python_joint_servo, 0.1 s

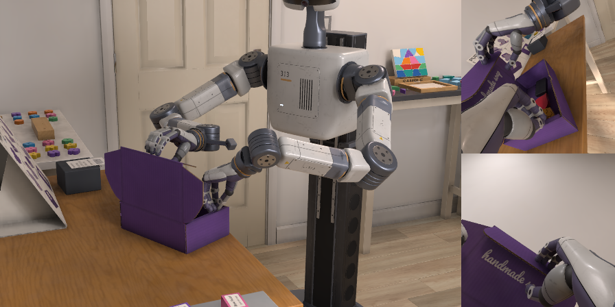R joints 60 27 -76 102 -30 -62 88, 677 -15 1011, 85 13 -51, 50 7 86, 44, tips 15 22 125, 21 79 124, 5 82 124, -12 79 119, -27 75 109. L joints 57 31 -42 74 91 -78 -53, 624 129 912, 4 -18 -98, -16 97 -18, 0, tips 14 -46 123, 21 -53 126, 4 -51 125, -13 -50 122, -27 -53 110. Torso joints 650. Base. Camera 1713 1162 1493, -71 -64 -28, -67 74 0
right.servo_j([1.046, 0.463, -1.321, 1.787, -0.532, -1.085, 1.532])
right.gripper.move(0.044)
right.move_thumb(0.015, 0.022, 0.125)
right.move_index(0.021, 0.079, 0.124)
right.move_middle(0.005, 0.082, 0.124)
right.move_ring(-0.012, 0.079, 0.119)
right.move_little(-0.027, 0.075, 0.109)
left.servo_j([1.001, 0.534, -0.736, 1.289, 1.592, -1.359, -0.929])
left.gripper.move(0.000)
left.move_thumb(0.014, -0.046, 0.123)
left.move_index(0.021, -0.053, 0.126)
left.move_middle(0.004, -0.051, 0.125)
left.move_ring(-0.013, -0.050, 0.122)
left.move_little(-0.027, -0.053, 0.110)
torso.move(0.650)
base.move(0.000, 0.000, 0.000)

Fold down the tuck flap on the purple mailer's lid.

right.servo_j([1.076, 0.452, -1.314, 1.751, -0.374, -1.071, 1.461])
right.gripper.move(0.038)
right.move_thumb(0.015, 0.021, 0.125)
right.move_index(0.021, 0.074, 0.125)
right.move_middle(0.005, 0.073, 0.125)
right.move_ring(-0.013, 0.074, 0.121)
left.servo_j([0.998, 0.525, -0.741, 1.270, 1.590, -1.358, -0.940])
left.move_thumb(0.017, -0.060, 0.117)
left.move_index(0.020, -0.042, 0.122)
left.move_middle(0.004, -0.046, 0.123)
